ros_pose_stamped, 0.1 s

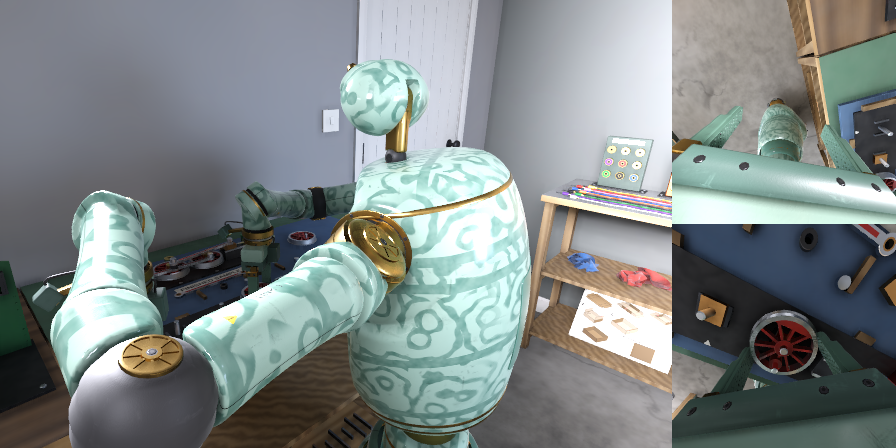R 403 -18 43, 0 0 -100, 26 -97 0, 87. L 361 367 124, -1 -1 -100, 58 -82 0, 110. Base. Camera -58 717 508, 33 -88 -33, -93 -36 1
right_pose: {position: {x: 0.4027, y: -0.0180, z: 0.0429}, orientation: {x: -0.992, y: -0.130, z: 0.000, w: 0.002}}
right_gripper: {position: 0.0866}
left_pose: {position: {x: 0.3612, y: 0.3670, z: 0.1238}, orientation: {x: 0.953, y: 0.302, z: -0.003, w: 0.002}}
left_gripper: {position: 0.1100}
base: {forward: 0.0000, left: 0.0000, turn_left: 0.000}

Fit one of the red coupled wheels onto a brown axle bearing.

right_pose: {position: {x: 0.4023, y: -0.0190, z: 0.0414}, orientation: {x: -0.992, y: -0.130, z: 0.000, w: 0.002}}
right_gripper: {position: 0.0976}
left_pose: {position: {x: 0.3614, y: 0.3670, z: 0.1238}, orientation: {x: 0.953, y: 0.302, z: -0.004, w: 0.002}}
